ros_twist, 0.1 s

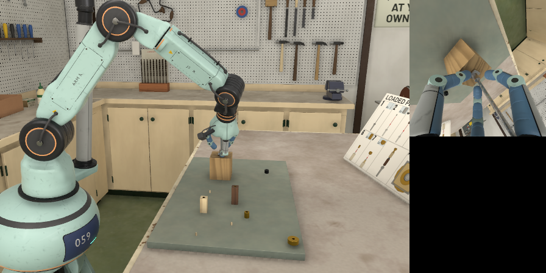R 373 341 1040, -26 48 -84, -42 72 55, 30, tips 0 -23 146, 20 12 146, -20 12 147. Base. Camera 753 -739 1397, -36 89 -27, 93 38 0

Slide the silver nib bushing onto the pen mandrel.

twist: {linear: {x: 0.000, y: 0.000, z: 0.000}, angular: {x: 0.00, y: 0.00, z: 0.00}}
gripper: {position: 0.036}
thumb: {thumb_x: 0.000, thumb_y: -0.011, thumb_z: 0.005}
index: {index_x: 0.000, index_y: 0.000, index_z: 0.000}
middle: {middle_x: 0.000, middle_y: 0.000, middle_z: 0.000}
cmd_vel: {linear: {x: 0.000, y: 0.000}, angular: {z: 0.00}}
